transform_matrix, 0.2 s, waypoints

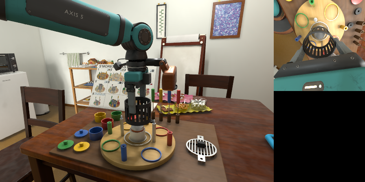R 493 -245 170, 0 0 -100, 100 7 0, 94. Camera 36 -459 359, 87 41 -27, 42 -91 -3
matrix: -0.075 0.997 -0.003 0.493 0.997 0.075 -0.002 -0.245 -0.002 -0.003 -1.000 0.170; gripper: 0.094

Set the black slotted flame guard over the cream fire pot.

matrix: -0.034 0.999 0.000 0.495 0.999 0.034 -0.003 -0.240 -0.003 0.000 -1.000 0.119; gripper: 0.086
